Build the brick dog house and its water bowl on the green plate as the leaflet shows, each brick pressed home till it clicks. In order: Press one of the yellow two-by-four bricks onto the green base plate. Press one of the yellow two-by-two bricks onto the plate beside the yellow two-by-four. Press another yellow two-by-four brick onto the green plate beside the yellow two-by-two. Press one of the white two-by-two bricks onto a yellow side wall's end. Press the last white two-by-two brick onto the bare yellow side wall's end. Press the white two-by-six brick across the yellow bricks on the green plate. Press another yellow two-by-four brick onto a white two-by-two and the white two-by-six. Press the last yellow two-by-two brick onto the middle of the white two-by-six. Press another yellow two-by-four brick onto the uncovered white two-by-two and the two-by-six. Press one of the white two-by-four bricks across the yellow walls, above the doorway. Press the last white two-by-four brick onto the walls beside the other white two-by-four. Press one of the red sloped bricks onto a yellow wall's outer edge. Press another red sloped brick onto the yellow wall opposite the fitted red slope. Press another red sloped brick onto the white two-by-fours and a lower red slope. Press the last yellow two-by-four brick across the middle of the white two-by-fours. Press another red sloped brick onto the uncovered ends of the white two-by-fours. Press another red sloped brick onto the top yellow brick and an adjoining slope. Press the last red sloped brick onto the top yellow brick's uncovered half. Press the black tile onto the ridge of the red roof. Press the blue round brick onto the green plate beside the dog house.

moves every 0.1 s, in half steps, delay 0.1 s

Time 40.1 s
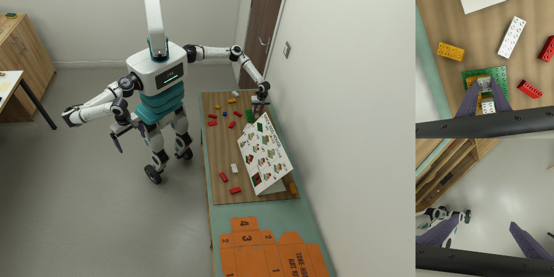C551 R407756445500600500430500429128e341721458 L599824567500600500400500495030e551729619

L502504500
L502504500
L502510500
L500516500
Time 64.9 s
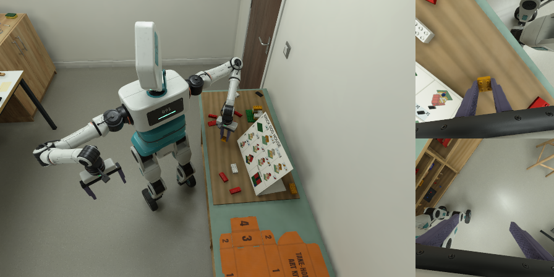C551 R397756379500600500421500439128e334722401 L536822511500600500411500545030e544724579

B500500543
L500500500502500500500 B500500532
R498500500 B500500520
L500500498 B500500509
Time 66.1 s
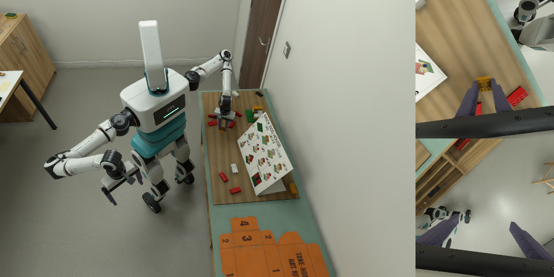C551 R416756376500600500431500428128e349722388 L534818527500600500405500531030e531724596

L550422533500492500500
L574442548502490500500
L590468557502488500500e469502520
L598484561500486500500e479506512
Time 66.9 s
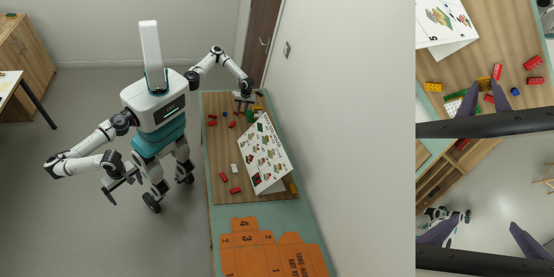C551 R416756376500600500431500428128e349722388 L570800550498600500401498513030e519723603

L598490561500488498500e526502485
L597488563502486498500e533502480
L598492561503486496500
L596508559503488496500
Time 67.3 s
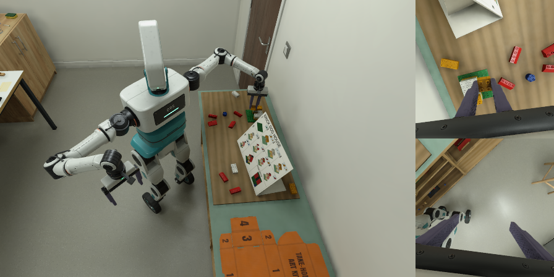C551 R416756376500600500431500428128e349722388 L592798564498600500400499503030e527723599

L589528555502488498500
L563562541502490498500
L536590524
L516580509501498496500
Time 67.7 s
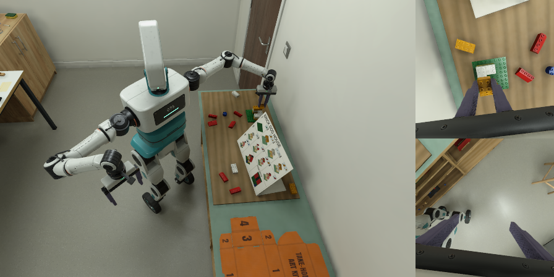C551 R416756376500600500431500428128e349722388 L605807572498600500400498496030e535724592

L505556503
L500532500
L498516498
hold
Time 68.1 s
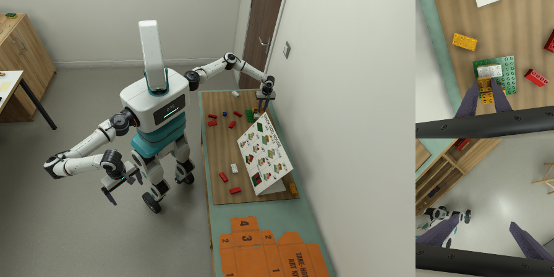C551 R416756376500600500431500428128e349722388 L607818573500600500400500495030e538725589

hold
hold
L498502510
L496504518
L497504514
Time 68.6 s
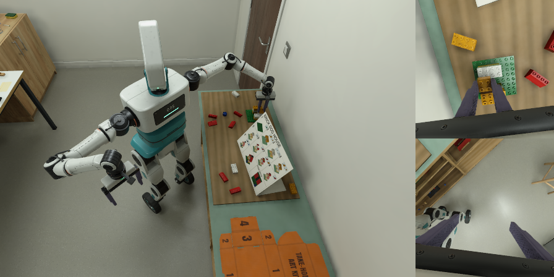C551 R416756376500600500431500428128e349722388 L607819574500600500400500496030e538725589

L499504504
L502504502
L502504502
L500504500
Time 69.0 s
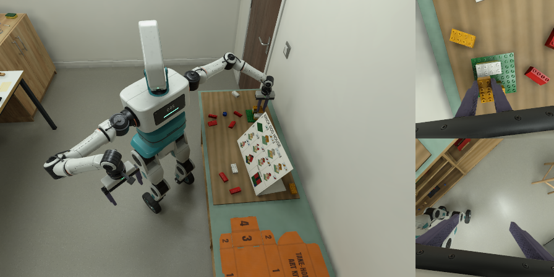C551 R416756376500600500431500428128e349722388 L606820575500600500400500495030e538725589

L498504500
L498510500
L500516500
L500520500
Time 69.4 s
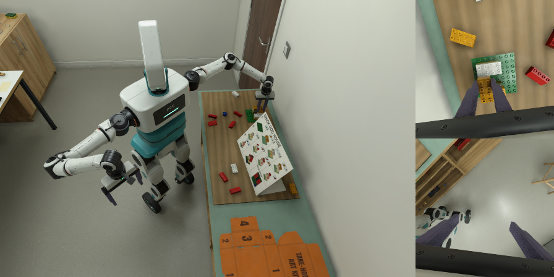C551 R416756376500600500431500428128e349722388 L606820575500600500400500495030e538725589

L500520500
hold
L500522500
hold
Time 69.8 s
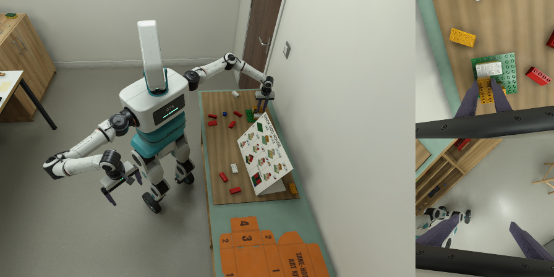C551 R415756376500600500431500428128e349721388 L606821575500600500400500495030e538725588

hold
L500512502
L500504502502500502513
L500502502
hold
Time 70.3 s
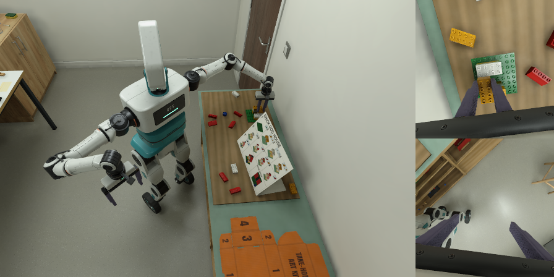C551 R416756376500600500431500428128e349722388 L606821575500600500400500495030e538725589

hold
L500494498
L500466498
L501440496500496500538
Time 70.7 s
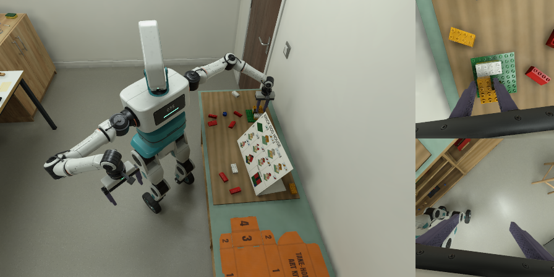C551 R416756376500600500431500428128e349722388 L606819576499600501400499495043e538725589

L505442487500472500500
L509458475500446500500
L513480468500430500500
L513500468500424500500
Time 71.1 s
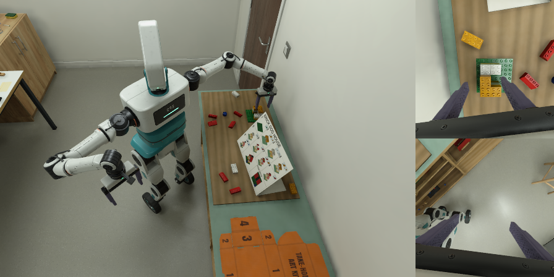C551 R416756376500600500431500428128e349722388 L607809573500600500403500474081e537724590

L513510468500422500500
L513514468500422500500
L513514468500420500500
L513514468500420500500
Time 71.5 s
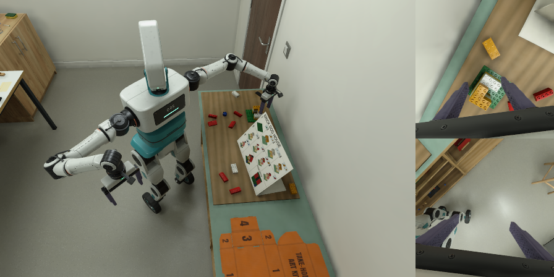C551 R416756376500600500431500428128e349722388 L610810566499600500434499425081e541725586

L513514468500420500500
L513514468500422500500e517500479
L512514470500422500500e519500477
L513514468500420498500e517500479
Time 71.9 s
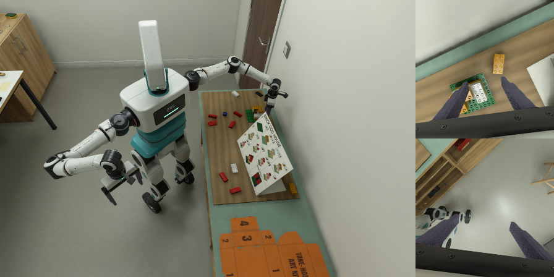C551 R416756376500600500431500428128e349721388 L613813558499600499496499400081e545726579

L512514470500420498500
L513514468500422500500
L512516470500422500500
L512520472500420500500
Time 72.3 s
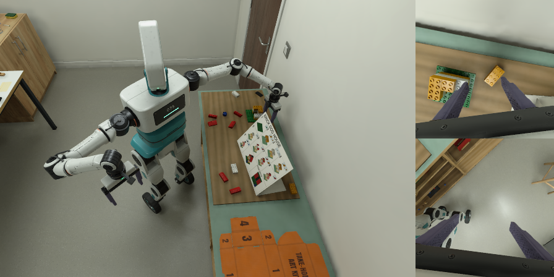C551 R416756376500600500431500428128e349722388 L616816551500600499547499412081e548727575

L509524475500422500500
L508528479500428500500
L505534487500454500500
L503536495500482500500
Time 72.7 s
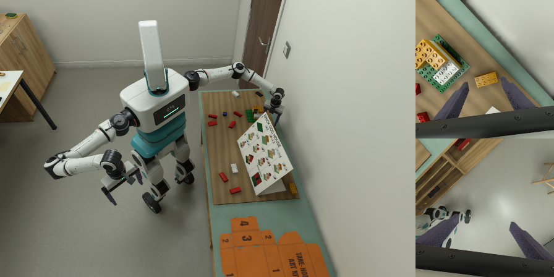C551 R416756376500600500431500428128e349722388 L618822545500600499590500457081e551730569

L500524498
L500508500
hold
hold
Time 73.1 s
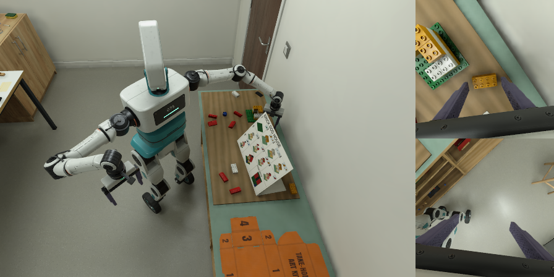C551 R416756376500600500431500428128e349722388 L618827545500600499592500460081e552731567

L502512502
L502522502
L500524500
L500518500500498500460
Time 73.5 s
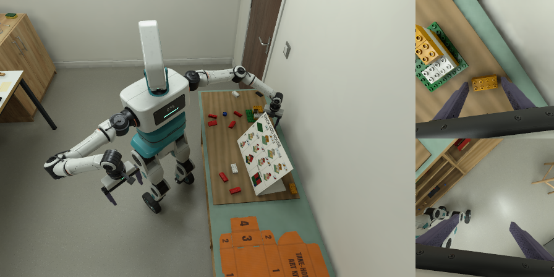C551 R416756376500600500431500428128e349722388 L618830545500600499592500460081e552732566

L500512502502500500460
L500504500500500498460
hold
L500500500500500500500
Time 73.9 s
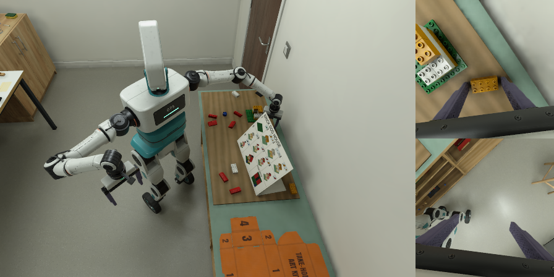C551 R416756376500600500431500428128e349722388 L618832545501600500592499460076e552733565

L500500500500500502460
L500500500500500500490
L500500500500500500490
L500500500500500500490
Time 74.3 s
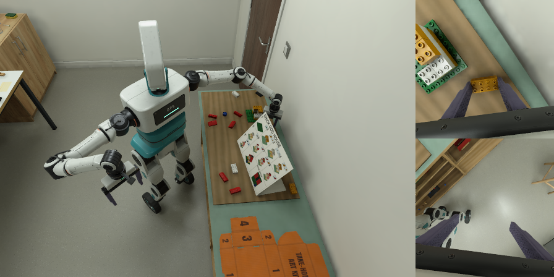C551 R416756376500600500431500428128e349722388 L618832545500600500592499460062e552733565

hold
hold
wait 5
L500470500
L500436502
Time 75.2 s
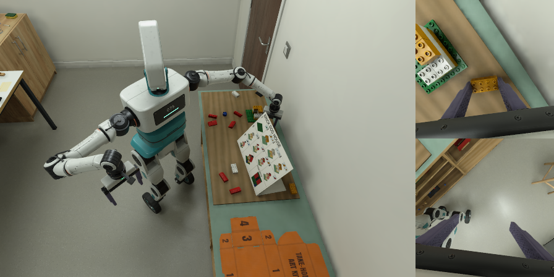C551 R416756376500600500431500428128e349722388 L618831545500600500592500460062e552733565

L494408507500492500500
L487394516500484502500
L469404541500472502500
L452424566500462502500
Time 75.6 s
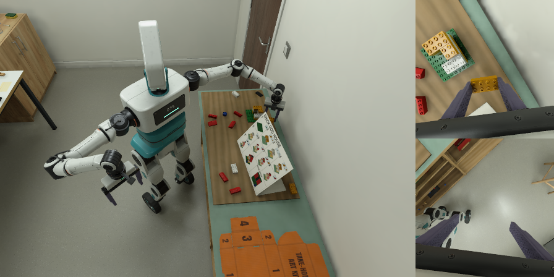C551 R416756376500600500431500428128e349722388 L616810548501600499595499468062e549726574

L441448580500456502500
L439476577502458502500
L458534555502470502500
L480582527500482502500
